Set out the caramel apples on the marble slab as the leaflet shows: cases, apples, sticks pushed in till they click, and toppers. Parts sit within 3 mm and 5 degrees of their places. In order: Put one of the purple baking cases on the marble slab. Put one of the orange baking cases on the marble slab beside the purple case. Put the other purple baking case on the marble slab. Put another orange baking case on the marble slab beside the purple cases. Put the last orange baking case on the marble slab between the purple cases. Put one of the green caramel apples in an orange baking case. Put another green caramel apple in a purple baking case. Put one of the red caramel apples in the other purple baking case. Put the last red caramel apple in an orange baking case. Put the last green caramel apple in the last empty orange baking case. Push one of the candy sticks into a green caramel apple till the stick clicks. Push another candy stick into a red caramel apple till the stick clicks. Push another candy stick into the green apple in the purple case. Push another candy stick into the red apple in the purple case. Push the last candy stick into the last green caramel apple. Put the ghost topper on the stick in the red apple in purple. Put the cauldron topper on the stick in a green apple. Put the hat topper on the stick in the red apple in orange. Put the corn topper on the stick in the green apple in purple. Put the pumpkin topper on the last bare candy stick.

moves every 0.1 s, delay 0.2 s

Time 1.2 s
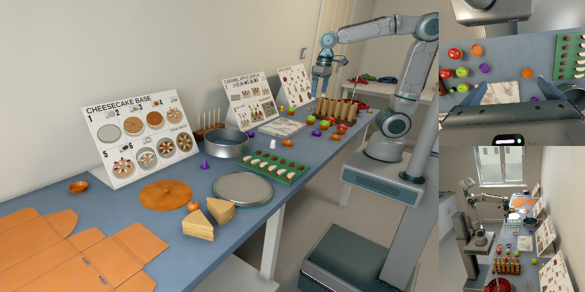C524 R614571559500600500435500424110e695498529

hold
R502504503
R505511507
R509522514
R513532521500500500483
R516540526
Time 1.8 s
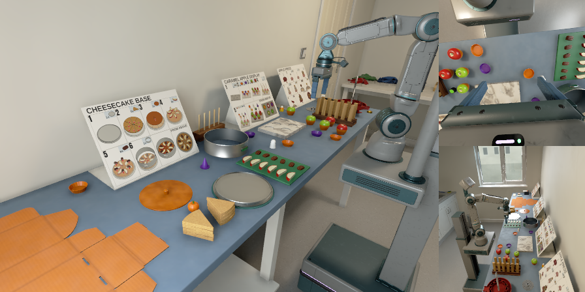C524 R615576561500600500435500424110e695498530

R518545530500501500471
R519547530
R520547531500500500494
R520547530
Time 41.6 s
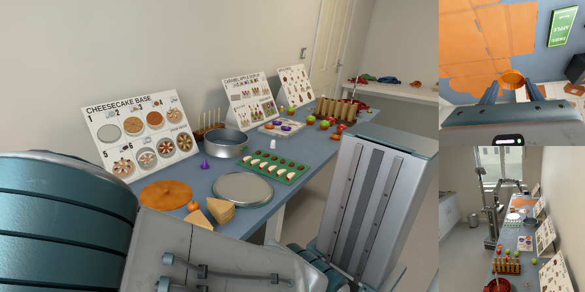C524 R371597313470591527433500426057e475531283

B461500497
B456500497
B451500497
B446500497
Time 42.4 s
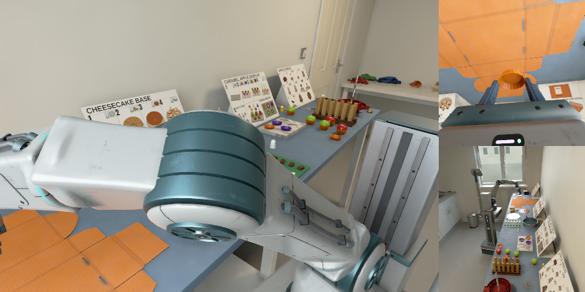C524 R399597339471591528432500427057e504531308

B428500496
B425501495
B423501495
B422501496
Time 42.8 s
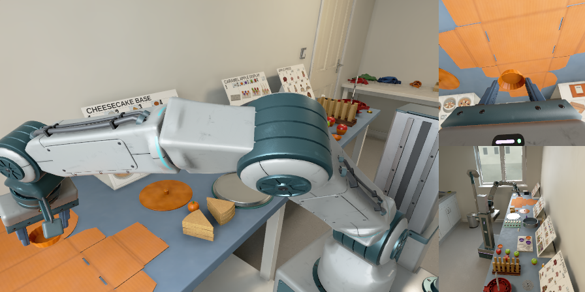C524 R420597358471591528431500428057e525531327

B421500498
B419500498
B419500496
B419500495
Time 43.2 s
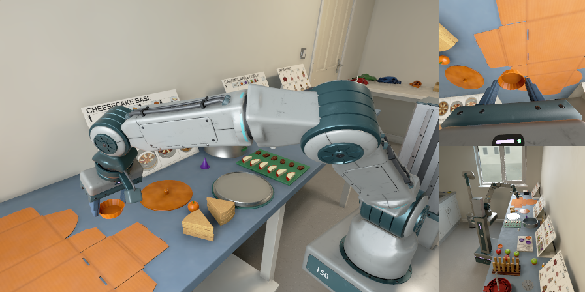C524 R445597380471591528430500428057e550531348

B420501495
B420500495
B422500496
B424500497
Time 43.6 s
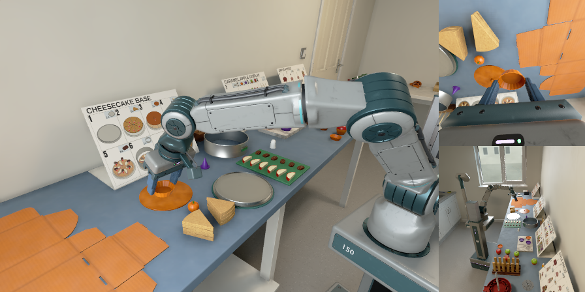C524 R470597403472591529429500429057e574531369

B426500495
B429501495
B432500496
B435500497
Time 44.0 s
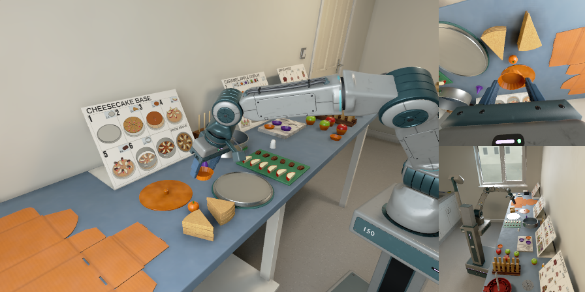C524 R494597423472591529429500430057e598531388

B439500498
B443500497
B448500497
B452500497
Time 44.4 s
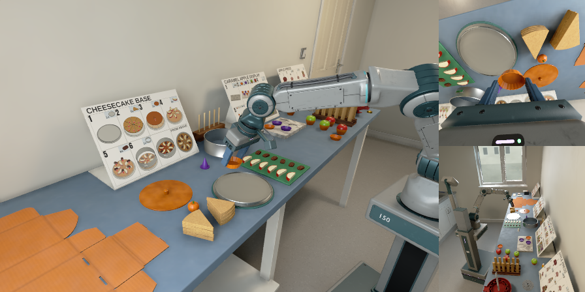C524 R515597440472591529428500431057e617531403

B457500497
B462500497
B468500498
B474500498
